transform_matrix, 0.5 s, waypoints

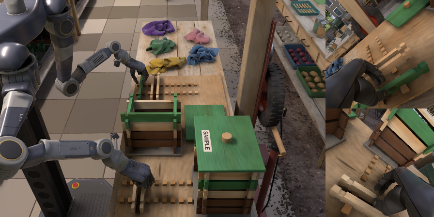R 456 -310 74, 4 0 -100, 100 2 4, 15, tips 15 32 124, 24 62 125, 6 62 126, -10 40 66, -21 39 59. L 380 371 73, 5 0 -100, -100 -2 -5, 15, tips 15 -32 125, 24 -62 125, 7 -62 125, -10 -41 66, -22 -39 59. Base. Camera 597 -1029 1025, -5 77 -63, 100 4 -3
right matrix: -0.018 0.999 0.039 0.456 1.000 0.018 -0.001 -0.310 -0.002 0.039 -0.999 0.074; gripper: 0.015; thumb: 0.015 0.032 0.124; index: 0.024 0.062 0.125; middle: 0.006 0.062 0.126; ring: -0.010 0.040 0.066; little: -0.021 0.039 0.059
left matrix: 0.021 -0.998 0.052 0.380 -1.000 -0.022 -0.002 0.371 0.003 -0.052 -0.999 0.073; gripper: 0.015; thumb: 0.015 -0.032 0.125; index: 0.024 -0.062 0.125; middle: 0.007 -0.062 0.125; ring: -0.010 -0.041 0.066; little: -0.022 -0.039 0.059
base: 0.000 0.000 0.000

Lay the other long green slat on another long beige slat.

right matrix: -0.018 0.999 0.038 0.456 1.000 0.018 -0.002 -0.309 -0.003 0.038 -0.999 0.074; little: -0.022 0.039 0.059
left matrix: 0.015 -0.999 0.051 0.380 -1.000 -0.015 0.006 0.371 -0.005 -0.051 -0.999 0.051; gripper: 0.007; thumb: 0.015 -0.038 0.124; index: 0.024 -0.058 0.125; middle: 0.007 -0.059 0.125; ring: -0.010 -0.040 0.065; little: -0.021 -0.039 0.059
